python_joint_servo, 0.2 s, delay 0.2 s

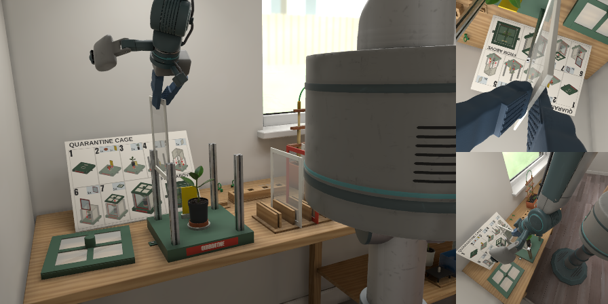R joints -70 43 120 65 -29 -24, 329 496 404, 57 27 -77, -42 91 0, 3. Torso joints 508. Base. Camera -646 294 477, 98 3 -21, 2 -100 -3
arm.servo_j([-1.220, 0.748, 2.095, 1.137, -0.512, -0.426])
arm.gripper.move(0.003)
torso.move(0.508)
base.move(0.000, 0.000, 0.000)

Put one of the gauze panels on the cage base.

arm.servo_j([-1.219, 0.956, 2.027, 0.932, -0.584, -0.190])
arm.gripper.move(0.000)
